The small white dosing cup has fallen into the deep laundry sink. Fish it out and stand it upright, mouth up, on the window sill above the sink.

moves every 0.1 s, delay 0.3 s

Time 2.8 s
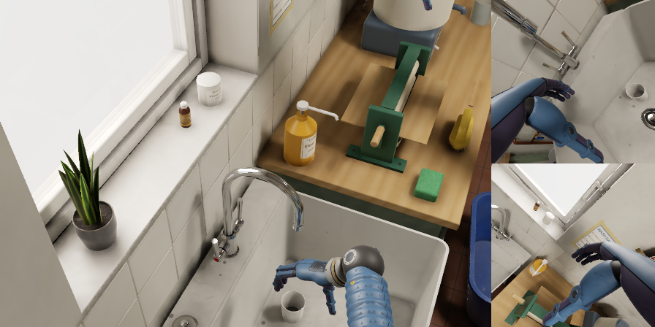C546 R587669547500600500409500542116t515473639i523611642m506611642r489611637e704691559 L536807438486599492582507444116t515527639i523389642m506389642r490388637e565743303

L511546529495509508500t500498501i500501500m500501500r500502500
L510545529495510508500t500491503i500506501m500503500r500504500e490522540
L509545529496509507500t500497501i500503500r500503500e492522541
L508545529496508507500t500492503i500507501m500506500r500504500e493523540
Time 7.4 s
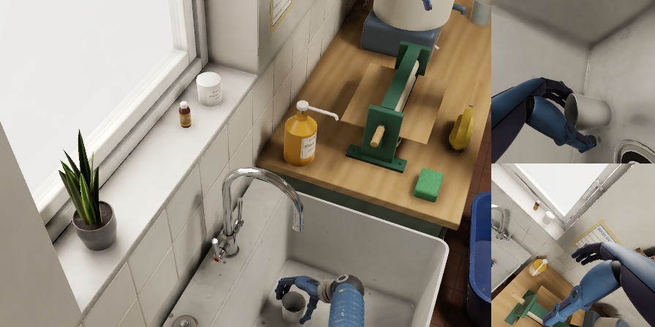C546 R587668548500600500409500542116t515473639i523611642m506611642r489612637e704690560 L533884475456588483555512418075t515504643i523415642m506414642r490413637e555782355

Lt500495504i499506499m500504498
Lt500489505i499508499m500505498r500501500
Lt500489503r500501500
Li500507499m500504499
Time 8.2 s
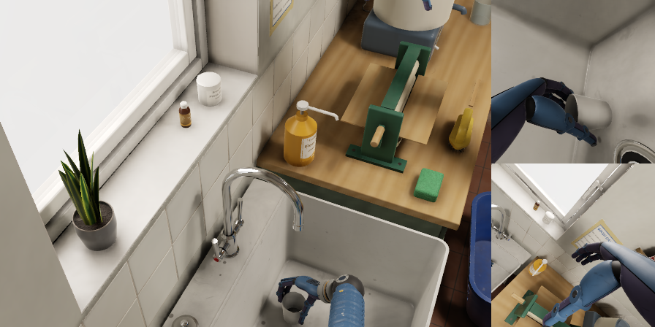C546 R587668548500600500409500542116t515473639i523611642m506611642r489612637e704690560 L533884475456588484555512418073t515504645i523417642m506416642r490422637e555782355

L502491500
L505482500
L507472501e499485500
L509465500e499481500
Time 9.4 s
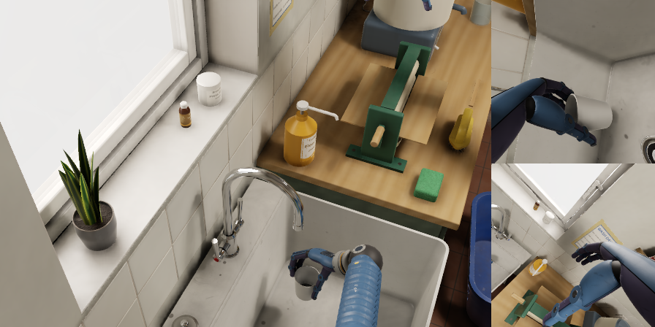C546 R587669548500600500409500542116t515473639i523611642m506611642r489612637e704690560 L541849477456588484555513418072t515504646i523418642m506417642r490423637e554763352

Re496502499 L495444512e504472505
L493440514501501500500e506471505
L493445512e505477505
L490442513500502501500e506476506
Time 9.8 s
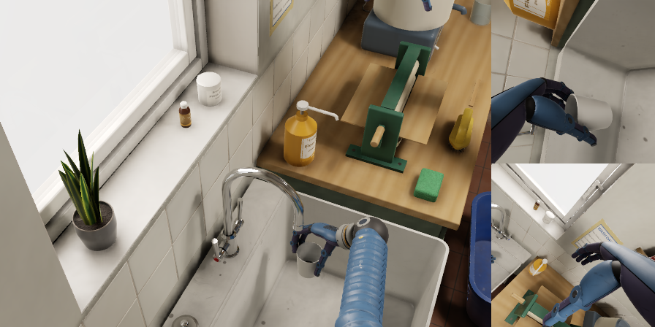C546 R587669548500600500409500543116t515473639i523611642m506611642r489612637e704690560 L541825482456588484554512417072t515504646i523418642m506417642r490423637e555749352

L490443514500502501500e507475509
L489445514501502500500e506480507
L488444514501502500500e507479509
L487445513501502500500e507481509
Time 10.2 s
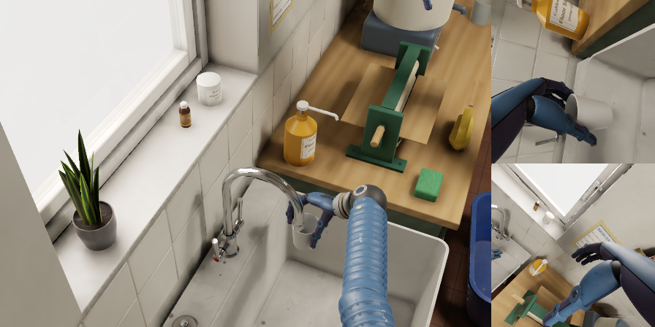C546 R587668547500600500409500542116t515473639i523611642m506611642r489612637e705689559 L537801488455588485553513416072t515504646i523418642m506417642r490423637e558736354

L486445512501502501500e507482509
L484445512501502501500e507484511
L483445511501503501500e507484512
L482446510501503500500e506488513
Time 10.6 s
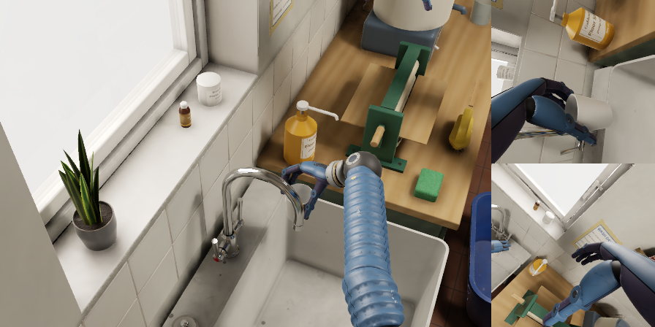C546 R587669548500600500409500542116t515473639i523611642m506611642r489612637e704690560 L532779494455588487550513415072t515504646i523418642m506417642r490423637e561726357

L480445509501502500500e507487514
L479447508501502500500e507489515
L477447505501502501500e507489514
L475447502501503501500e506491515
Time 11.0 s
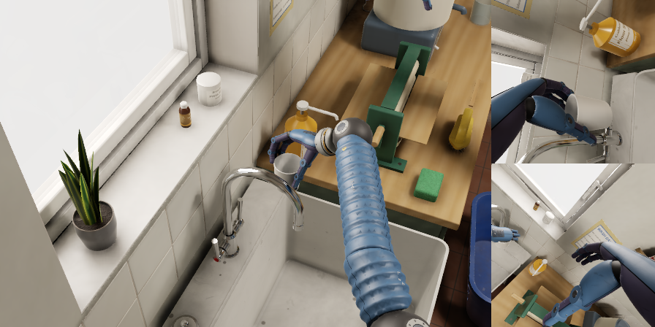C546 R587668548500600500409500542116t515473639i523611642m506611642r489612637e705690559 L524756500454588490547514413072t515504646i523418642m506417642r490423637e564718360

L473447501501503501500e506492516
L470451498e506494518
L468452495501502501500e506494518
L465455492
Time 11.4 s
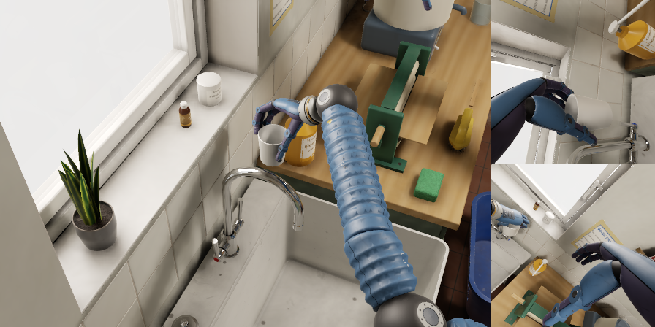C546 R587668548500600500409500542116t515473639i523611642m506611642r489612637e704690559 L513734502454588492544515411072t515504646i523418642m506417642r490423637e568712365

L461457488501502501500
L459463484500502501500
L456469480500502501500
L455474477501502501500
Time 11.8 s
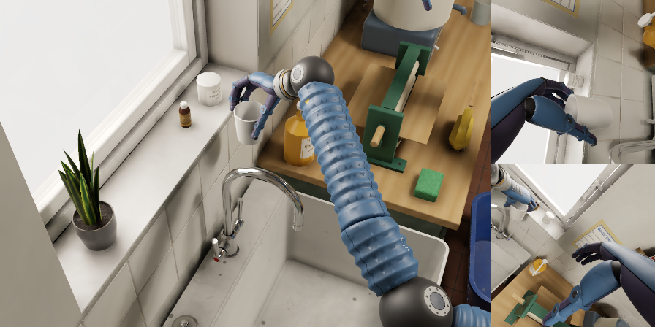C546 R587669548500600500409500542116t515473639i523611642m506611642r489612637e704690559 L499715500453588493541515410072t515504646i523418642m506417642r490423637e570709371

L453482475501502501500e504503520
L451489472
L452498471500501501500
L454508472t499496501i499507500
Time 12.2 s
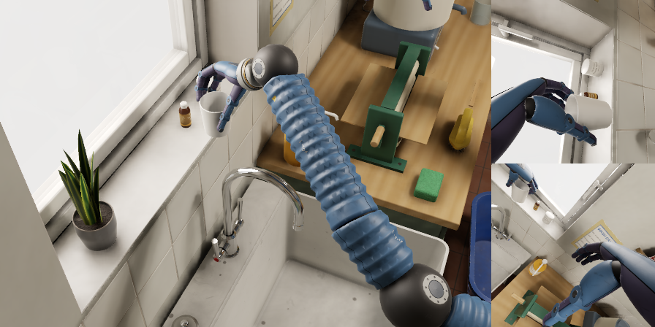C546 R587669548500600500409500542116t515473639i523611642m506611642r489612637e704690559 L480703492453588496538516409072t515504646i523418642m506417642r490423637e572709377

L459517476
L467520482
L477522488t500495499m501503500r500501500
L486521493
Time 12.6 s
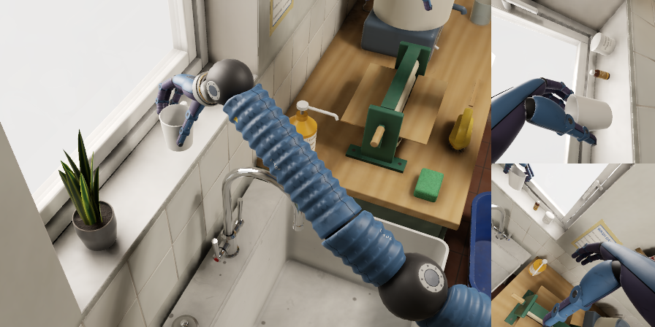C546 R587668548500600500409500542116t515473639i523611642m506611642r489612637e705690560 L459705481453588496537516408070t514504646i523419642m506418642r490423637e573712385

L492517495
L496512497
L500505499t502490502m500505499
hold
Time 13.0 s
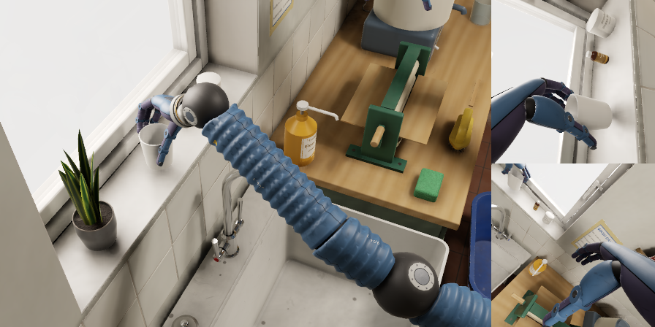C546 R587668548500600500409500542116t515473639i523611642m506611642r489612637e705690560 L449714477453588496537516408077t514508643i523417643m506416643r490423638e571717389

L504499498
L503499497
Lt500489502
hold
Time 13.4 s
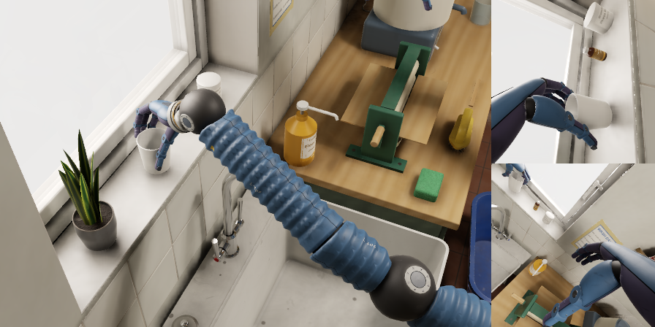C546 R587668548500600500409500542116t515473639i523611642m506611642r489612637e705690560 L448717477452588496537516409078t515508642i523416643m506415643r490423638e570719389

hold
Lt499488503m500506498
L504499497
L505499496
hold
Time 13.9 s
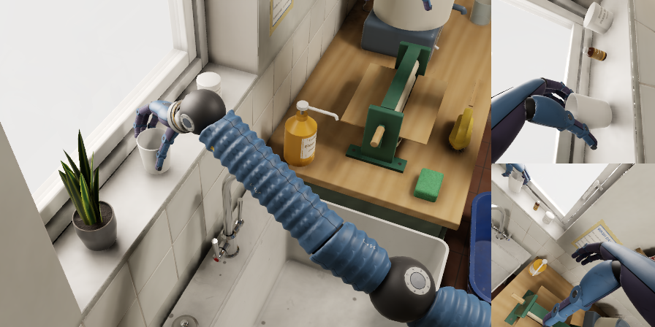C546 R587668548500600500409500542116t515473639i523611642m506611642r489612637e705690560 L448717477452588496537516409078t516508642i523415643m506415643r490422638e570719388

hold
hold
hold
L502500498
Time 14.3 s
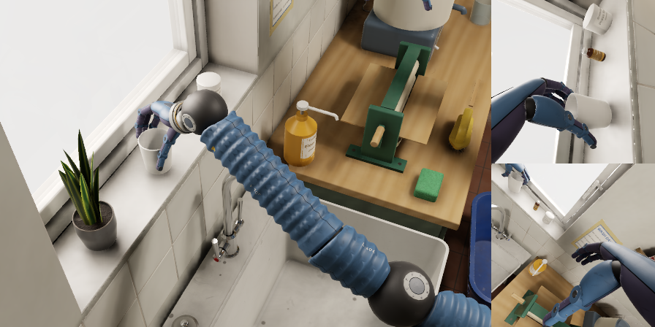C546 R587668548500600500409500542116t515473639i523611642m506611642r489612637e705690560 L449717477452588496537516409077t515507643i523415643m506414643r490422638e569720386

L502502497
L502504497
L502505497
L502505498
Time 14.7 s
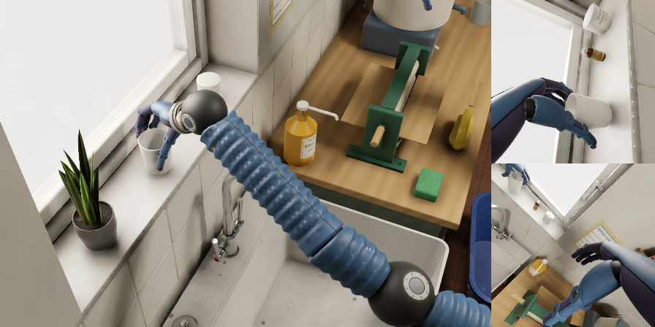C546 R587669548500600500409500542116t515473639i523611642m506611642r489612637e705690560 L449717477452588496537516409077t515507643i523415643m506414643r490422638e569720386

L502504498
L502504498
L502504497e499503504
L502498498e502504511
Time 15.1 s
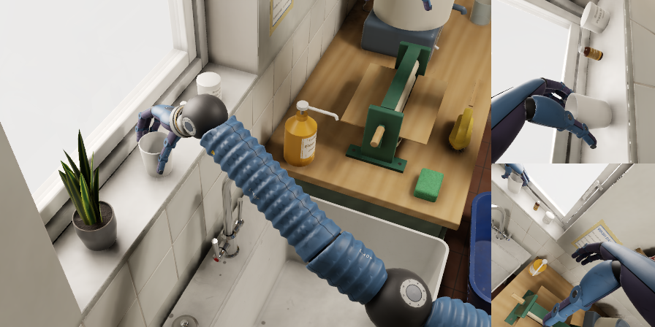C546 R587668547500600500409500542116t515473639i523611642m506611642r489612637e705690560 L449720477452588496537516409077t515507643i523415643m506414643r490422638e568721383

L501498498t502490502i499511498m500508498e502504513
hold
hold
hold
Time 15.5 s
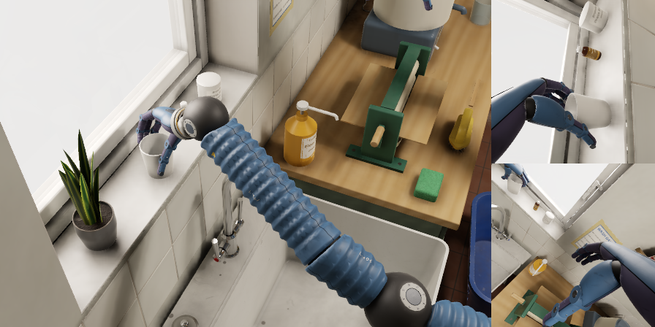C546 R588668548500600500409500542116t515473639i523611642m506611642r489612637e705690560 L450720477452588496537516409077t514506643i523415643m506414643r490421638e567722382

hold
Lt500491503i499509499m500506499r500502499
Lt500496501i500504500m500503500r500501500
Lt500501501i500499500m500499500r500499500
Lt500502502
Lt500501501i500499500m500499500r500499500
Lt500503498i500499500m500499500r500498500
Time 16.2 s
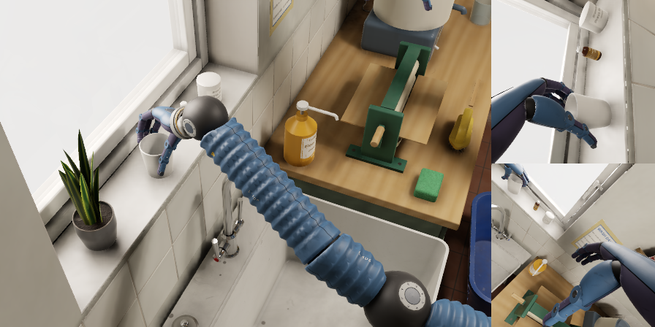C546 R587668548500600500409500542116t515473639i523611642m506611642r489612637e705690560 L449721477452588496537516409078t515507643i523414643m506414643r490422638e567722382

Lt500506497i500492500m500492500r500492500
Lt500508498i500491500m500491500r500488500
Lt500505499r500487500
Lm500497499r500490500
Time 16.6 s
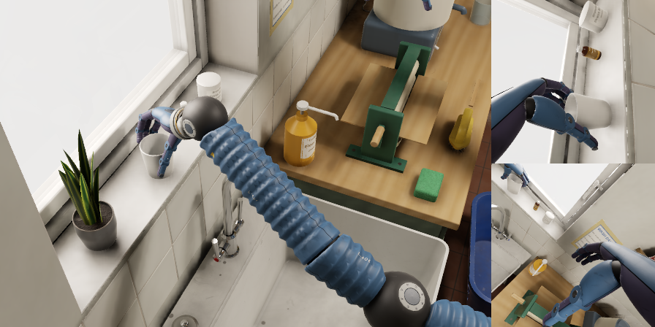C546 R587668548500600500409500542116t515473639i523611642m506611642r489612637e705690560 L449721477452588496537516409083t515510643i523413643m506412643r489419638e567722382

Lt500499500m500500499r500495500
L503494498t500502500i500496500m500497500r500495499
L505489498t500505498i500493499m500493500r500493499
L508482497t500507498i500492500m500491500r500492500
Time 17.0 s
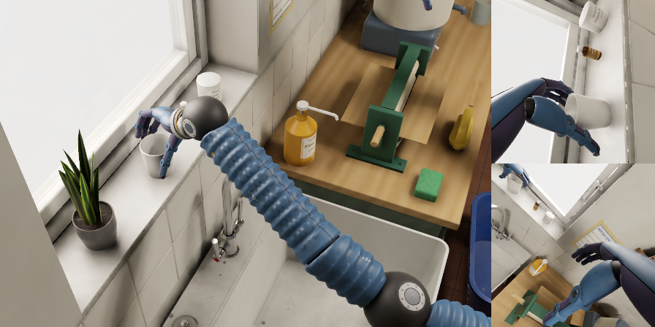C546 R587668548500600500409500542116t515473639i523611642m506611642r489612637e705690560 L449721477452588496537516409097t515516642i523404643m506404642r489404638e567722382

L512476496
L518470495m500498500
L523466493
L529466489
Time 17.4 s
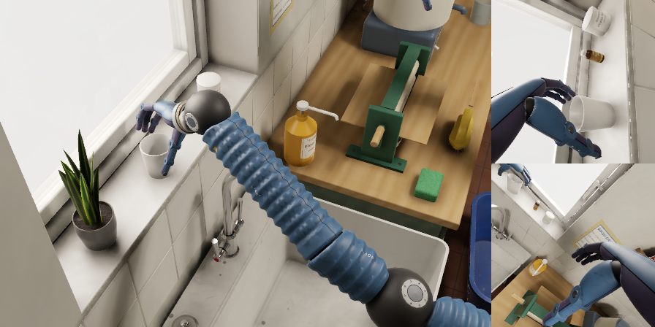C546 R587668548500600500409500542116t515473639i523611642m506611642r489612637e705690560 L451716477452588496537516408110t515521641i523396642m506396642r489396638e568720383

L533470487e500487475
L536474484e499488469
L537479484e498492469
L534484485e498495473
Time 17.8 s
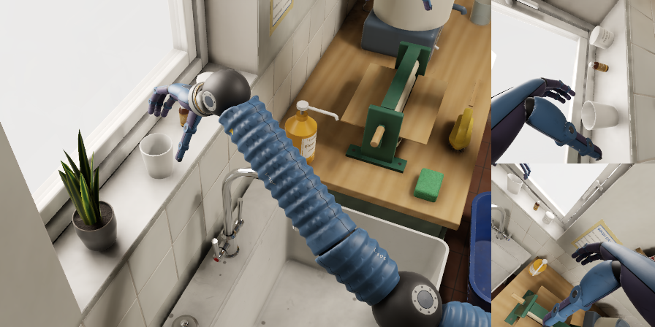C546 R587668548500600500409500542116t515473639i523611642m506611642r489612637e705690560 L461703474452588496537516409112t515522641i523395643m506395642r489395638e569714377

L531488487e499497476
L526492488e499499482
L520494490e499500487
L511496493
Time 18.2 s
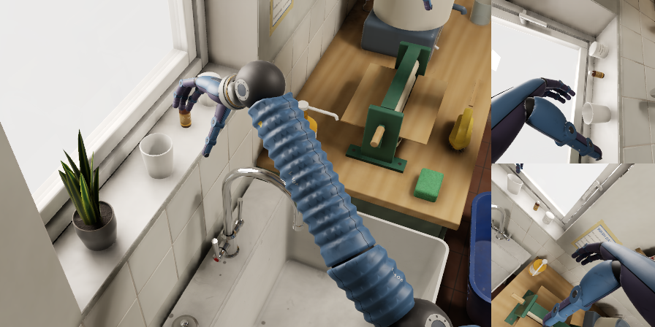C546 R587668547500600500409500542116t515473639i523611642m506611642r489612637e705690560 L476695469452587496537516409112t515522641i523395643m506395642r489395638e569709361

L505497496
hold
hold
hold
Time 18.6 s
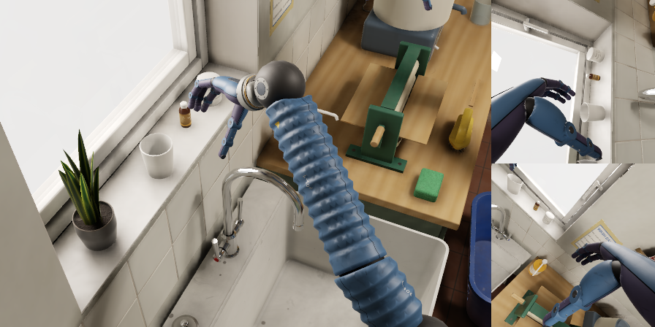C546 R587668547500600500409500542116t515473639i523611642m506611642r489612637e705690560 L483693466452588496537516409112t515522641i523395643m506395642r489395638e569708353

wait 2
L500497499
L499497499
L500498499
hold
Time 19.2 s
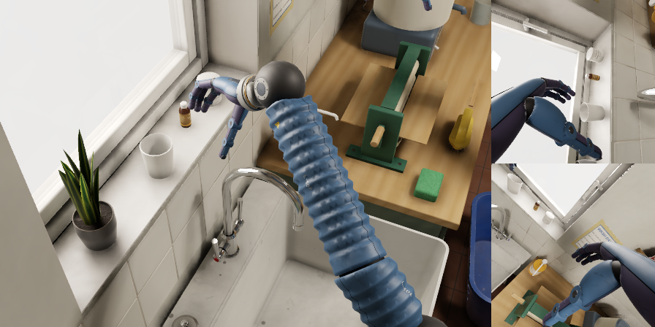C546 R587668548500600500409500542116t515473639i523611642m506611642r489612637e705690560 L483693466452588496537516409112t515522641i523395643m506395642r489395638e569708353

hold
hold
hold
hold
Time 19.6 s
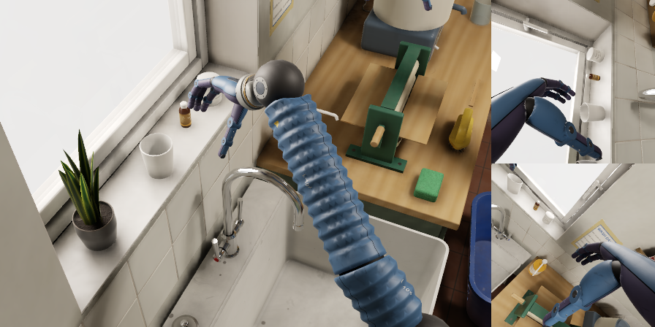C546 R587669548500600500409500542116t515473639i523611642m506611642r489612637e705690560 L483693466452588496537516409112t515522641i523395643m506395642r489395638e569708353

hold
hold
hold
hold
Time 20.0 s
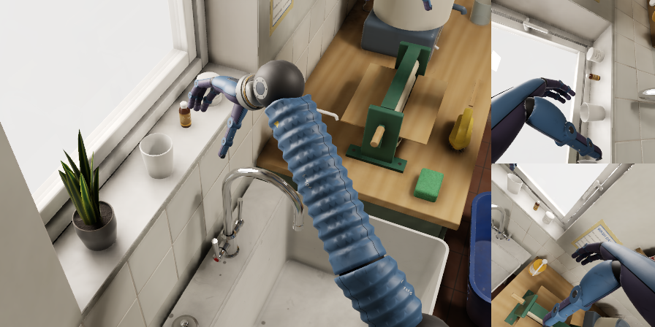C546 R587668548500600500409500542116t515473639i523611642m506611642r489612637e705690560 L483693466452588496537516409112t515522641i523395643m506395642r489395638e569708353

hold
hold
hold
hold
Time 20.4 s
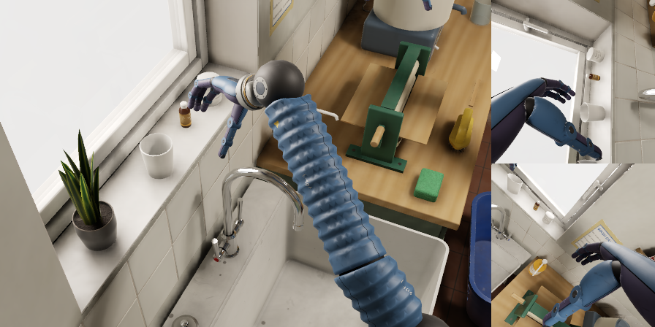C546 R587668548500600500409500542116t515473639i523611642m506611642r489612637e705690560 L483693466452588496537516409112t515522641i523395643m506395642r489395638e569708353

done
